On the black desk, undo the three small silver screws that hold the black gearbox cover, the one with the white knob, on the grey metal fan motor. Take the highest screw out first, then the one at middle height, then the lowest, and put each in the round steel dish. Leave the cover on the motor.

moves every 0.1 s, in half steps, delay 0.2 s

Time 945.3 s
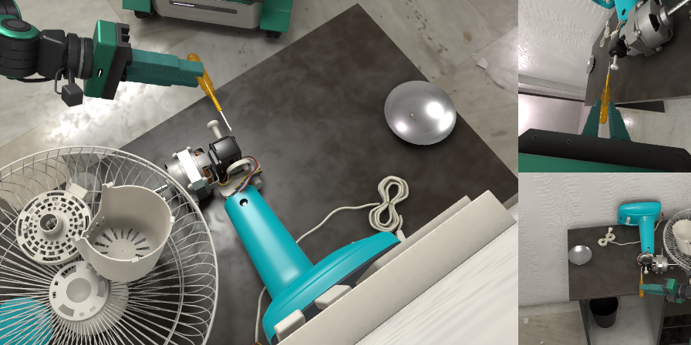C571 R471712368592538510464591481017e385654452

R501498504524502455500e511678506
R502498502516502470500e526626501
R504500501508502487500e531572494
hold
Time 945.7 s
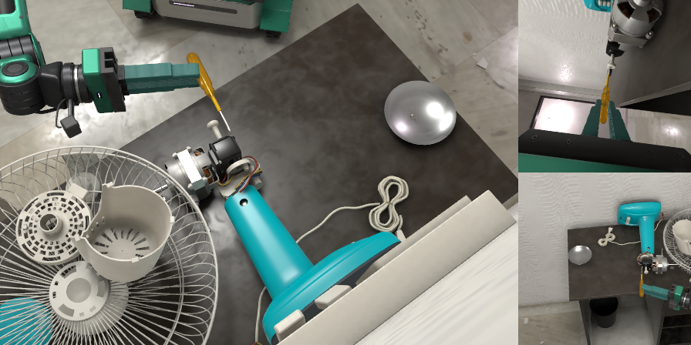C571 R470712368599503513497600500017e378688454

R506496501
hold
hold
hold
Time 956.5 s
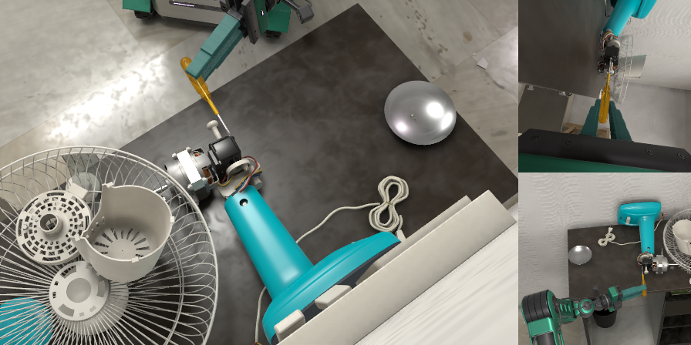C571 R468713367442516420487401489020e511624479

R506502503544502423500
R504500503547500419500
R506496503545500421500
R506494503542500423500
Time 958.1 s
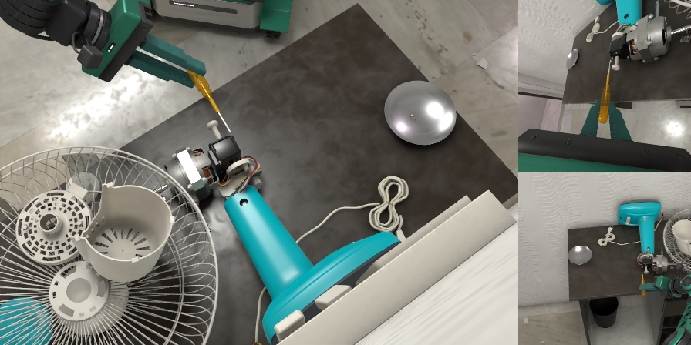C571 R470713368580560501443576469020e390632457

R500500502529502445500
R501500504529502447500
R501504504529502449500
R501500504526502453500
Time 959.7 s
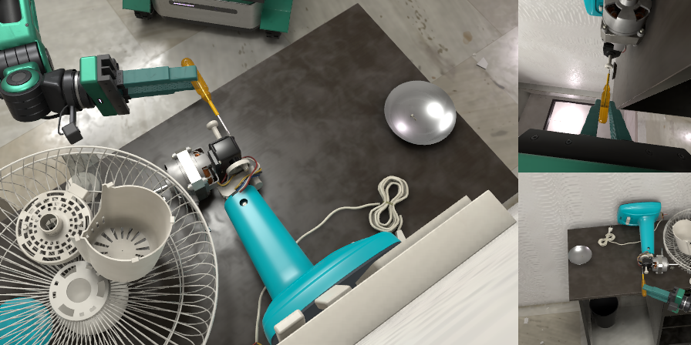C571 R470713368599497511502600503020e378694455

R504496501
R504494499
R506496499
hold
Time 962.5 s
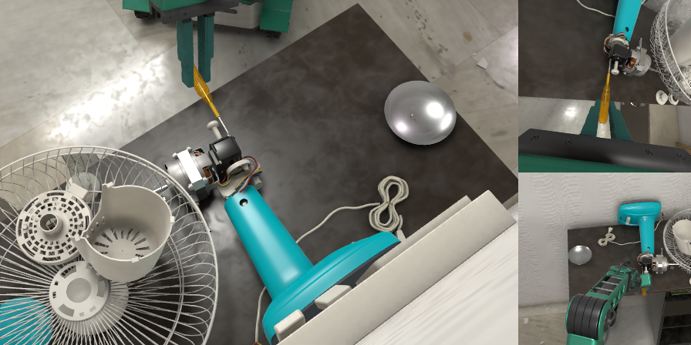C571 R469714366485584448422457454020e470588485

R503492496463496564500
R503492496463496564500
R503494496463496566500
R503494496463496564500
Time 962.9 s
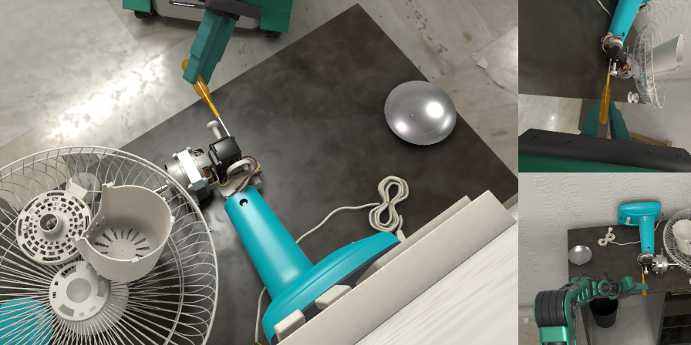C571 R468713366454553429452418470020e498604485

R503494496471496555500
R503494496476496543500
R504494497486496526500
R504494497494498513500
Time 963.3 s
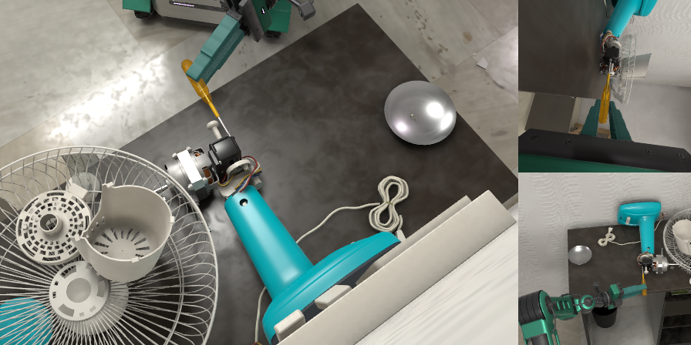C571 R468713366441513420490401491020e520632483

hold
hold
R500496502
R497496508500498498500
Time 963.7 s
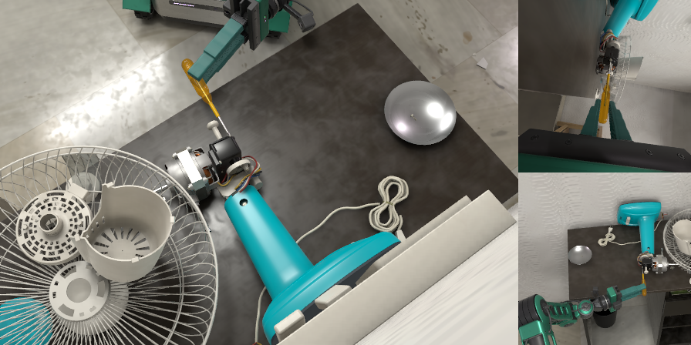C571 R468713366441505420498400495020e522637483

R497498510508500483500
R497498510519500466500
R495498507529502451500e417378501
R499500504534502440500e391368502
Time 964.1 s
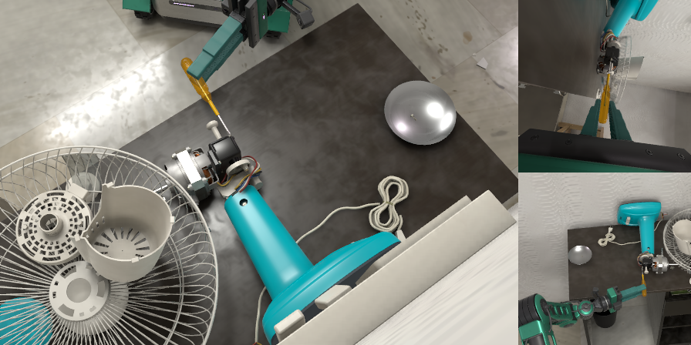C571 R468713367442513420491401491020e516626484

R501500504539502431500
R503502504544500425500
R503498504547500421500
R506496503544500423500
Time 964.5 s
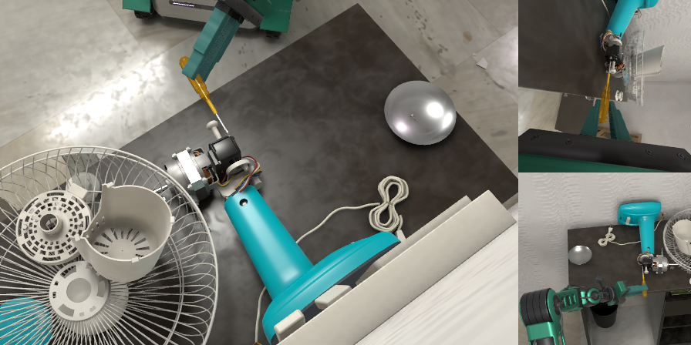C571 R467714367456555429450419469020e490596487

R506496503542500427500
R501496504539500431500
R501498504539500433500
R499498504539500433500
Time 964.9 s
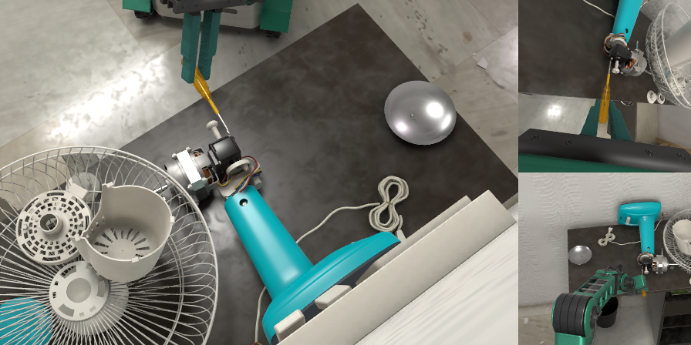C571 R469714368494588452418468452020e460586484

R497500504537500434500
R499498504535500434500
R499500504537500434500
R497502504537502436500
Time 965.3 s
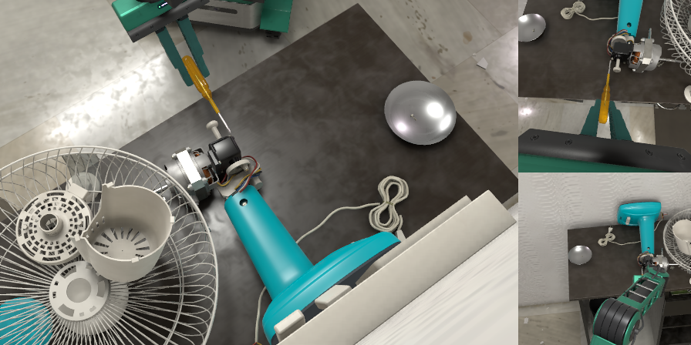C571 R469713368531591474414515450020e440591474

R497500504534502438500
R497500504532502442500
R497500504529502445500
R499498504529502447500
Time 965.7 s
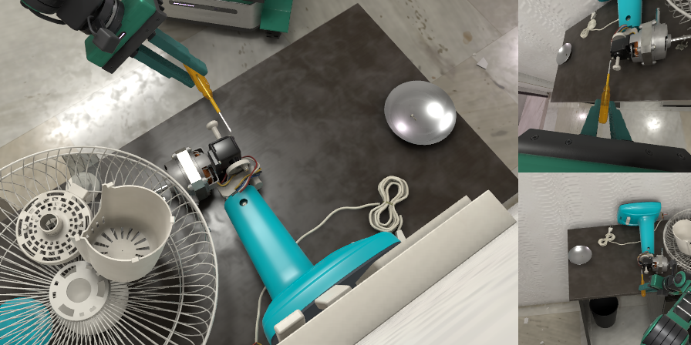C571 R470713368568573495431561461020e409613460

R499500504529502447500
R499500504529502447500
R501500504529502447500
R499500504527502449500e476722499
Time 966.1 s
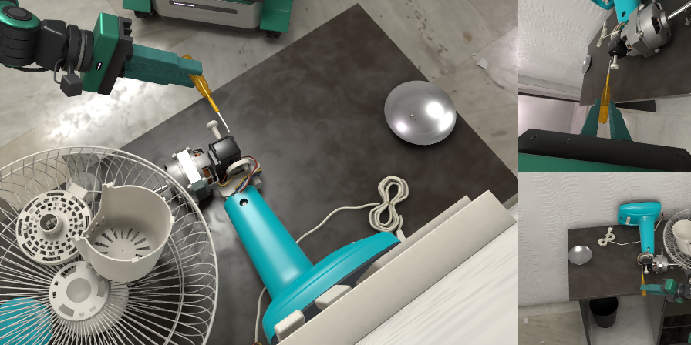C571 R470712369592539508463591480020e383656453

R501502504526502453500e495700507
R501500504523502461500
R504498503513502478500
hold
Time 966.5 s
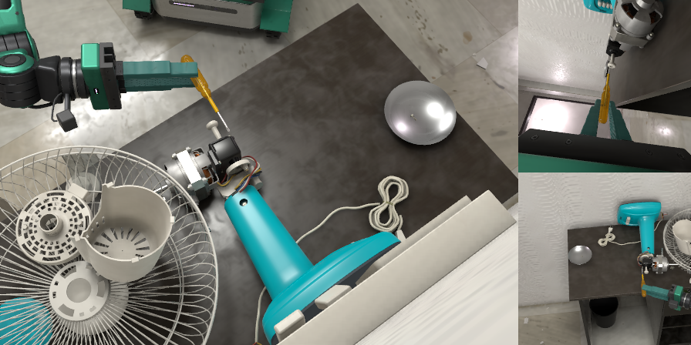C571 R470712369599508511492600497020e378684454

R504496503
R504496501
hold
hold
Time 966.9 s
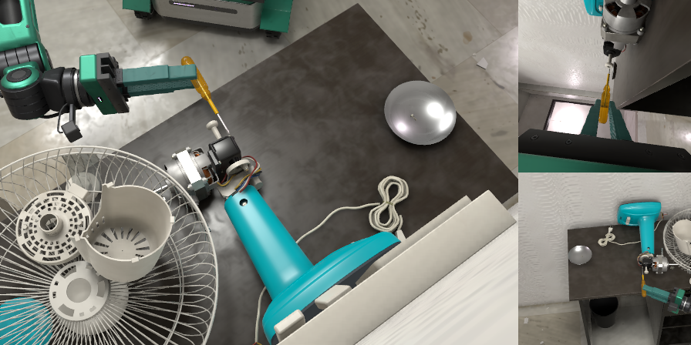C571 R470713368599497511502600504020e378694455

hold
hold
R502494502498498500500
hold
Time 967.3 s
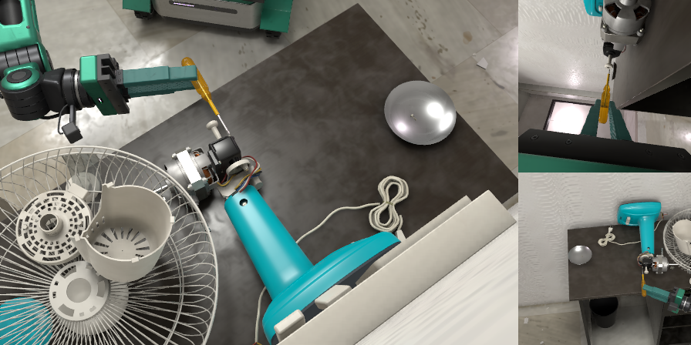C571 R470713368599497511502600504020e379694455

hold
R502496502
R504496501
R506496499
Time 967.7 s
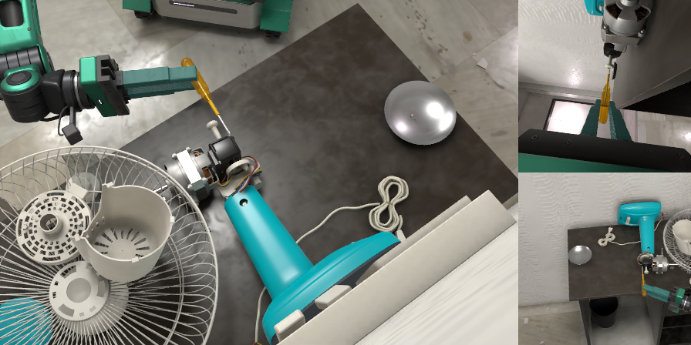C571 R470713368599497512502600503020e380695454

R506496497
hold
hold
hold
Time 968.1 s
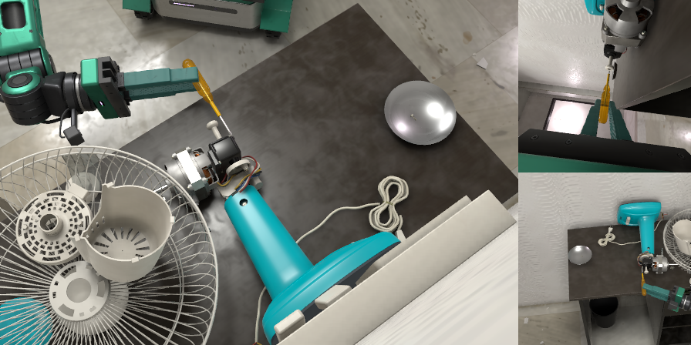C571 R471712367599497513503600503020e382696453

R499496508
R498496512
R496496512
R497496508
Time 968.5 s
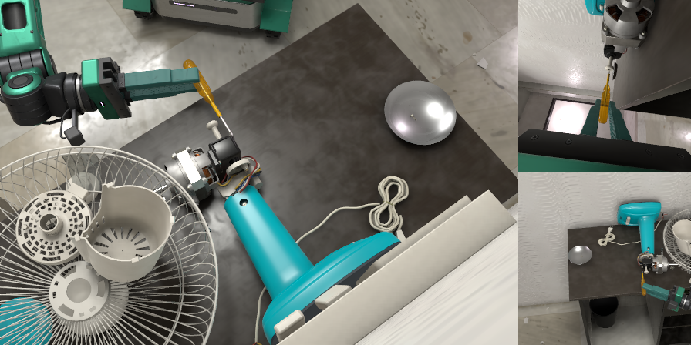C571 R471713367599497512503600503020e381695454

R499496504
hold
R504496501
R504496501
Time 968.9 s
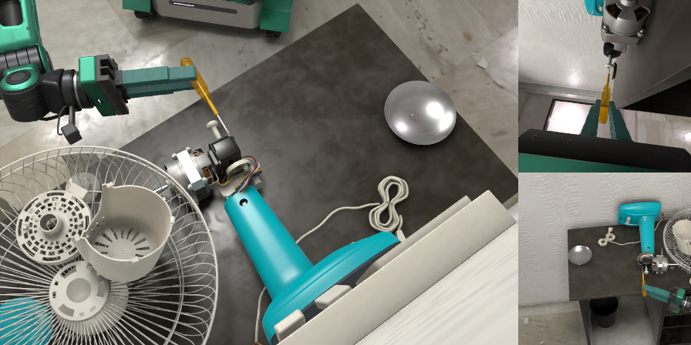C571 R470713368599497512502600503020e379695454

R506496499
R506494499
hold
R508494501
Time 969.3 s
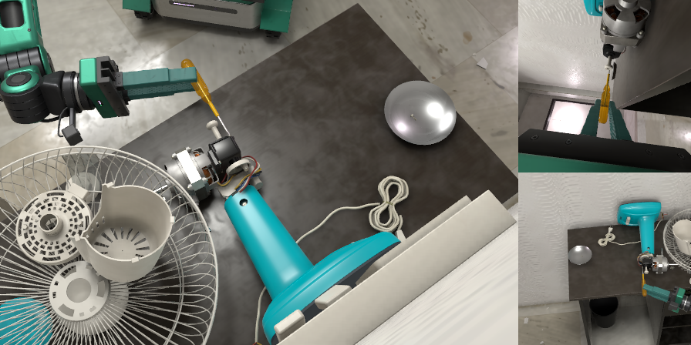C571 R470713367599497512502600503020e381695454

hold
hold
R506496501492502513500
R506496499484500526500
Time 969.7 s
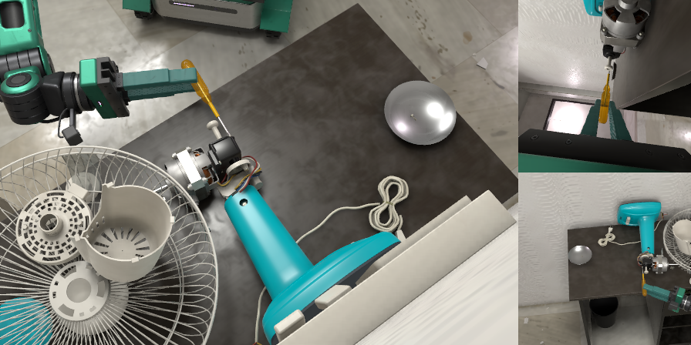C571 R470713367599498512502600503020e381695454

R506494499477500539500
R506496499472500545500
R506496499469500550500
R506496499469500550500e565356484
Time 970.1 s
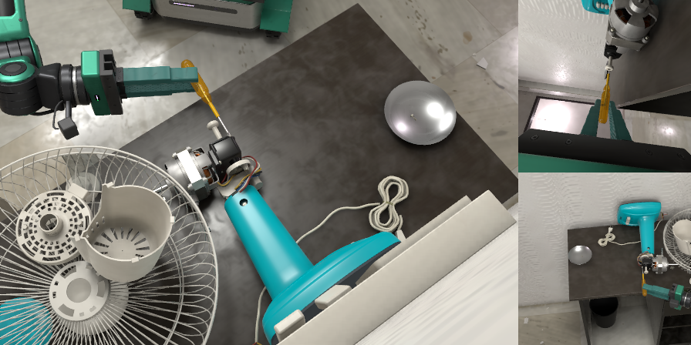C571 R470713367598514512487599494020e380681453

R506496497469500548500e582360491
R504496497471498549500e591368500
R504496497469498550500
R506496497467498554500
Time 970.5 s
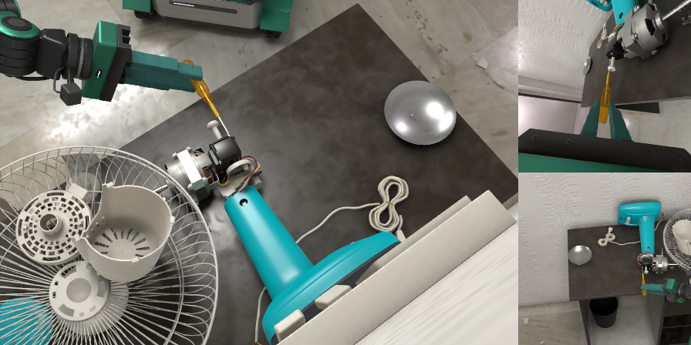C571 R470714367587549505454585475020e390643453

R504496497464498558500
R504496497461498563500
R503496494461496563500
R503494494461496563500
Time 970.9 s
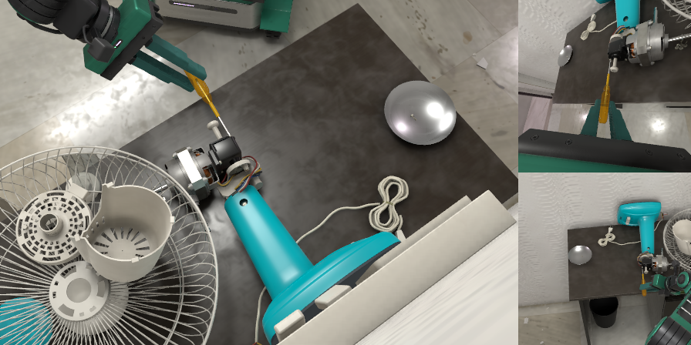C571 R470714367562578492427554459020e415610461

R503494494462496562500
R503494494462496562500
R503494494462496562500
R503494494462496562500
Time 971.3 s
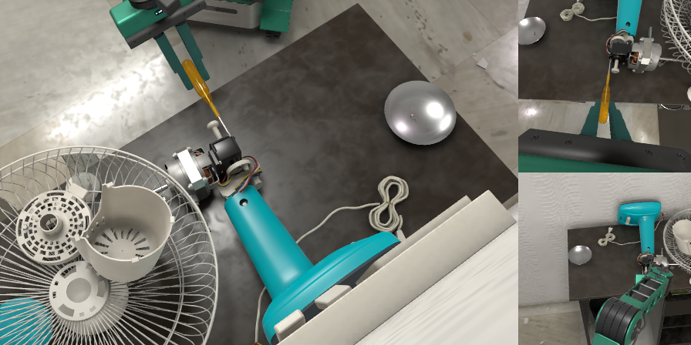C571 R469714367518593467413499450020e453588479

R503494496464494562500
R503494496463494564500
R503494496461496563500
R503494496461496565500
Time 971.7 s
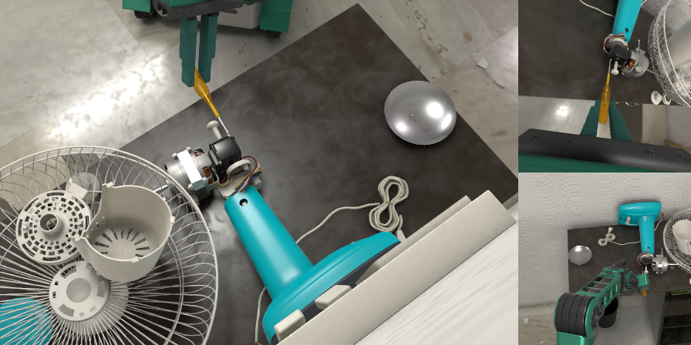C571 R469714366484583447423456454020e472588486

R503492496463496566500
R504492497463496564500
R504494497463496564500
R504494497466496558500
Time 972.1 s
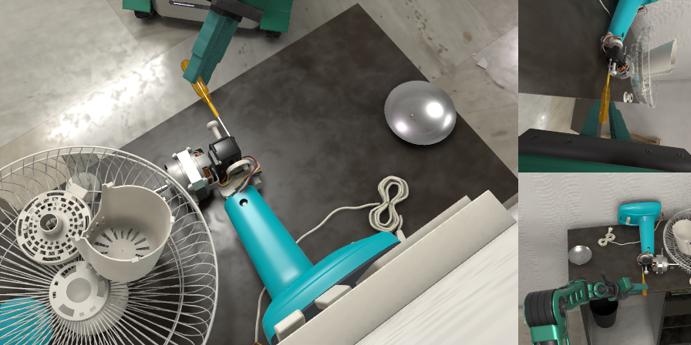C571 R468713366450547427458413473020e506610487

R504494497474496547500
R504494497481496534500
R504494497
R504494497497498506500
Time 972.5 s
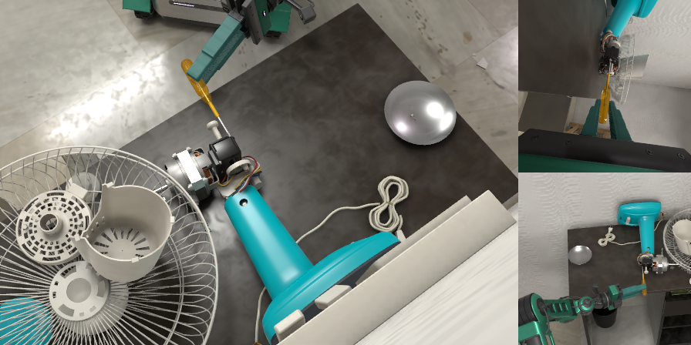C571 R468713366441512420491401491019e522632486

hold
hold
R500496502
R497496506498498498500
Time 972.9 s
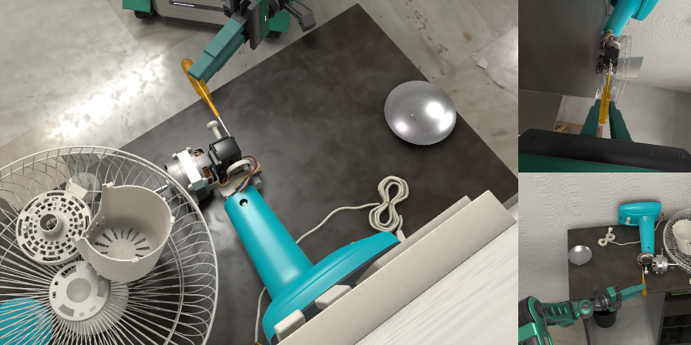C571 R468713366440506420498400495019e525638486

R495498509508498485500
R497500510519500466500e450416493
R497498508529502451500e421378500
R499500504536502440500e390362496
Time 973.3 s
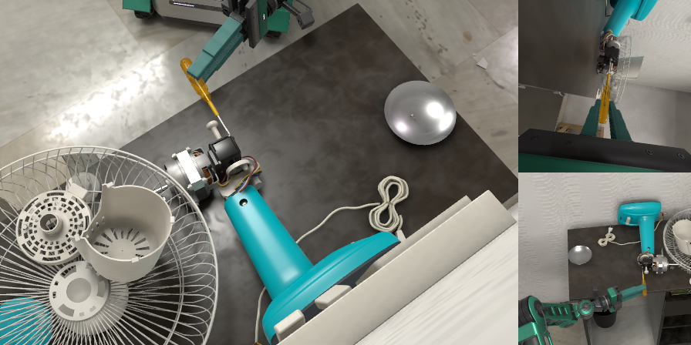C571 R468713366442509419494400493019e523634486

R499500504539502431500
R503502504544502425500
R503498504547500421500
R506496503544500423500
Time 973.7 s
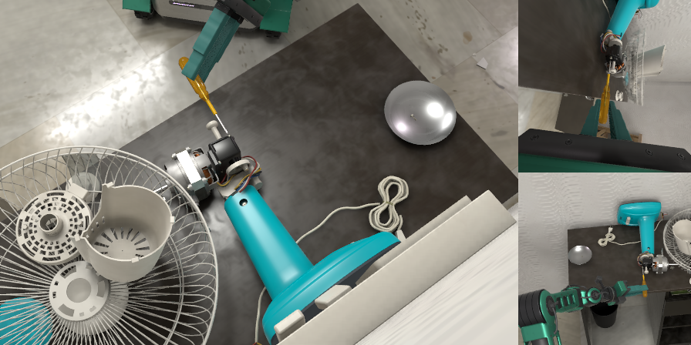C571 R467714367456555429449420469019e493597489

R504494503540500427500
R501496504539500433500
R499498504537500434500
R499500504537500436500
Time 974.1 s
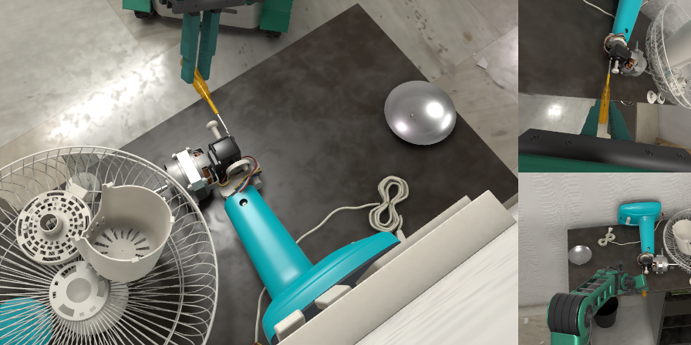C571 R468713367494588452418468452019e463586484

R497500504537500436500
R501500504535500436500
R498502502537502436500
R497502504537502436500
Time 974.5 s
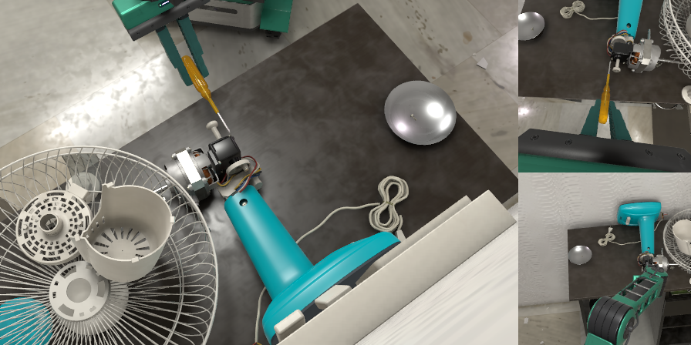C571 R469713368534591476415519451019e437594471

R499500504534500438500
R497500504532502442500
R497502504529502445500
R499500504529502447500
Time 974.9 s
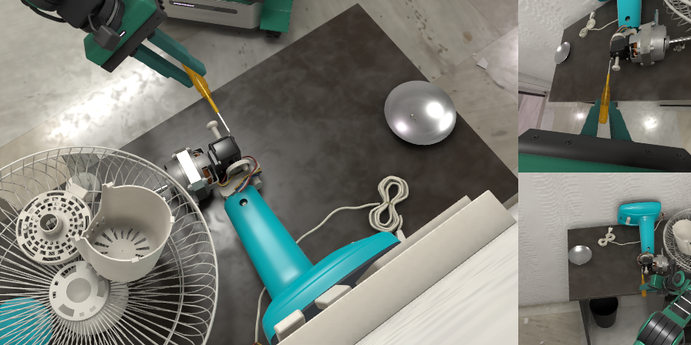C571 R470713368570571497433564462019e406619457

R501500504529502449500
R499502504529502449500
R501502504527502451500e445728489
R499504504527502451500e461720503
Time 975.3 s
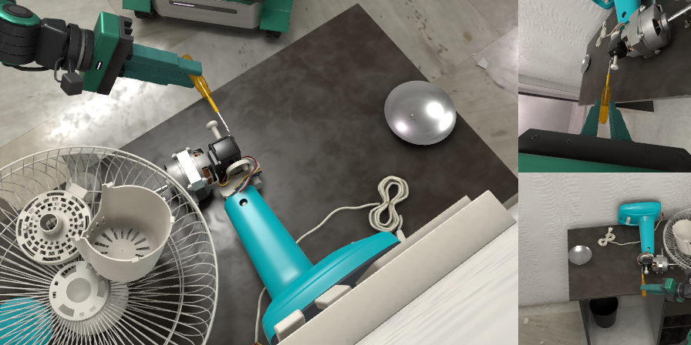C571 R469712368591542508461589479019e386654452

R501498506527502451500e485702508
R501498504526502455500
R501498504516502472500
R504500503
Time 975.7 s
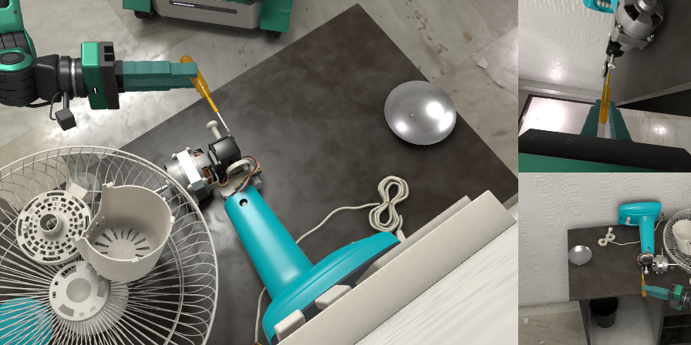C571 R469712368599507512494600498019e378689454

R506494501500500498500
R508496501
hold
hold
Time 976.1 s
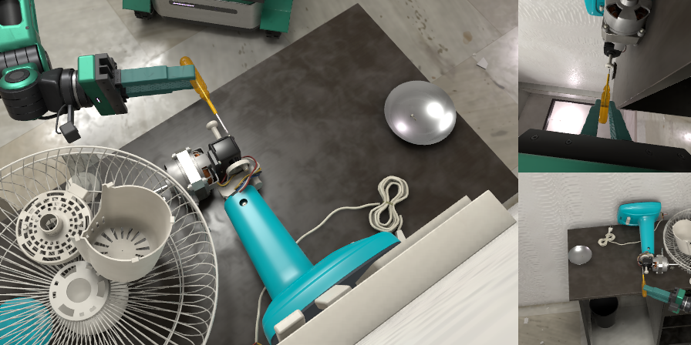C571 R469713368599497511502600503019e379694455

hold
R502496502
R500496502
hold
